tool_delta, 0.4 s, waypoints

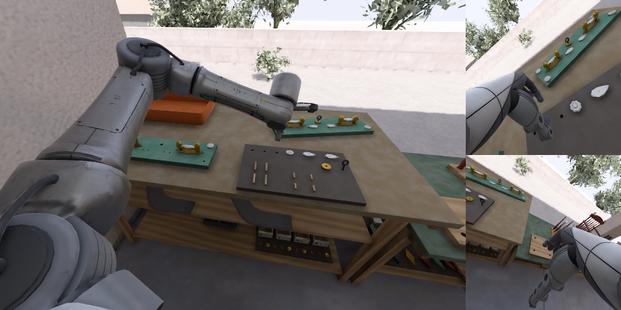R 612 228 82, 0 100 0, 49 0 87, 104, tips 9 -10 133, 25 112 135, 7 113 135, -11 113 131. L 170 383 595, -1 100 -1, -17 -1 -99, 21, tips 15 -25 122, 17 -77 124, 7 -47 80, -11 -43 71. Base. Head 29 39. Camera 482, 0 63 78, 100 0 0

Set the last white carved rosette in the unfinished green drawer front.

R499500500 L544498527501500500501t500500500i500500500m500500500r500500500 B500500500 E499500
